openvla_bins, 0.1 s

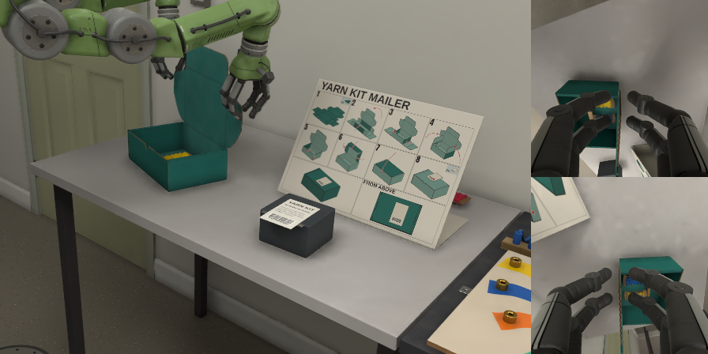R -55 -159 1465, -18 83 54, -84 16 -53, 20, tips 18 -17 146, 18 19 146, -18 19 146, -18 -17 146. L -260 -292 1742, 6 97 23, 82 -18 54, 20, tips 18 17 146, 18 -19 146, -18 -19 146, -18 17 147. Base. Camera 642, 5 -92 -40

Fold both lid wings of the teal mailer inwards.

125 126 132 128 128 128 24 128 129 128 128 127 128 128 127 128 128 130 128 131 130 124 128 127 128 23 128 127 128 128 129 128 128 129 128 128 127 128 128 128 128
